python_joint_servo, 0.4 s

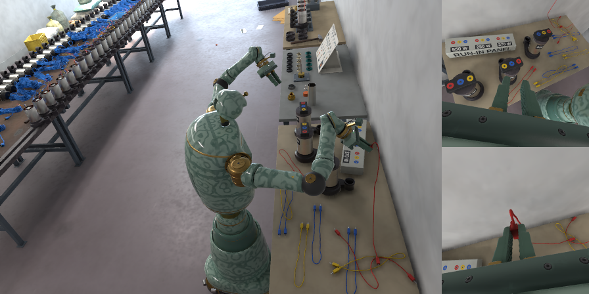R joints 104 48 -75 102 90 -120 112, 607 -317 435, 69 -34 -64, -45 -89 0, 12. L joints 95 77 -50 101 153 -106 10, 450 338 478, 37 -59 -72, -84 -54 1, 19. Torso joints 334. Base. Camera -113 -1324 1428, 8 79 -61, 96 -23 -17
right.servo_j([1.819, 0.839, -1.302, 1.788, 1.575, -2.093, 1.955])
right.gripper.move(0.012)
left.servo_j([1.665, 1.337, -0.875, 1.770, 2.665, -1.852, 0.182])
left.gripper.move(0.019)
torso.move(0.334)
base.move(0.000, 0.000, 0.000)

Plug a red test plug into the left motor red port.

right.servo_j([1.899, 1.013, -1.246, 1.801, 1.685, -2.162, 1.869])
right.gripper.move(0.000)
left.servo_j([1.665, 1.337, -0.876, 1.771, 2.665, -1.853, 0.183])
